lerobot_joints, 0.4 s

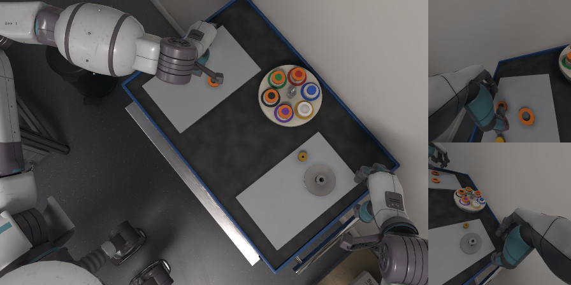R joints 144 57 -92 102 97 -65 12, 770 -224 155, 1 1 -100, 82 57 1, 46, tips 21 25 153, 34 92 155, 9 91 155. L joints 147 60 -106 118 65 -89 90, 726 314 53, 1 0 -100, -83 -56 -1, 27, tips 24 -25 133, 25 -91 135, 9 -54 93. Torso joints 332. Base. Camera 486 -25 1042, 10 13 -99, 77 -63 0
{"right_j1.pos": 143.8, "right_j2.pos": 57.2, "right_j3.pos": -92.0, "right_j4.pos": 101.8, "right_j5.pos": 96.6, "right_j6.pos": -65.3, "right_j7.pos": 11.6, "right_grip.pos": 39, "right_thumb_x.pos": 21.0, "right_thumb_y.pos": 24.5, "right_thumb_z.pos": 152.7, "right_index_x.pos": 33.9, "right_index_y.pos": 91.6, "right_index_z.pos": 155.1, "right_middle_x.pos": 9.3, "right_middle_y.pos": 91.2, "right_middle_z.pos": 154.7, "left_j1.pos": 147.2, "left_j2.pos": 60.3, "left_j3.pos": -105.8, "left_j4.pos": 117.5, "left_j5.pos": 64.9, "left_j6.pos": -88.9, "left_j7.pos": 90.4, "left_grip.pos": 23, "left_thumb_x.pos": 24.4, "left_thumb_y.pos": -25.4, "left_thumb_z.pos": 133.1, "left_index_x.pos": 24.7, "left_index_y.pos": -90.9, "left_index_z.pos": 135.3, "left_middle_x.pos": 8.6, "left_middle_y.pos": -54.3, "left_middle_z.pos": 92.7, "t1.pos": 331.8, "forward.pos": 0.0, "left.pos": 0.0, "turn_left.pos": 0.0}

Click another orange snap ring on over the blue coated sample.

{"right_j1.pos": 143.8, "right_j2.pos": 57.2, "right_j3.pos": -92.0, "right_j4.pos": 101.8, "right_j5.pos": 96.6, "right_j6.pos": -65.4, "right_j7.pos": 11.7, "right_grip.pos": 39, "right_thumb_x.pos": 21.2, "right_thumb_y.pos": 24.3, "right_thumb_z.pos": 152.7, "right_index_x.pos": 33.9, "right_index_y.pos": 91.8, "right_index_z.pos": 155.0, "right_middle_x.pos": 9.3, "right_middle_y.pos": 91.2, "right_middle_z.pos": 154.7, "left_j1.pos": 147.0, "left_j2.pos": 62.4, "left_j3.pos": -107.5, "left_j4.pos": 118.8, "left_j5.pos": 63.7, "left_j6.pos": -87.3, "left_j7.pos": 89.9, "left_grip.pos": 23, "left_thumb_x.pos": 24.2, "left_thumb_y.pos": -24.7, "left_thumb_z.pos": 132.9, "left_index_x.pos": 24.8, "left_index_y.pos": -90.3, "left_index_z.pos": 134.7, "left_middle_x.pos": 8.7, "left_middle_y.pos": -54.5, "left_middle_z.pos": 92.4, "t1.pos": 331.6, "forward.pos": 0.1, "left.pos": 0.1, "turn_left.pos": 0.0}
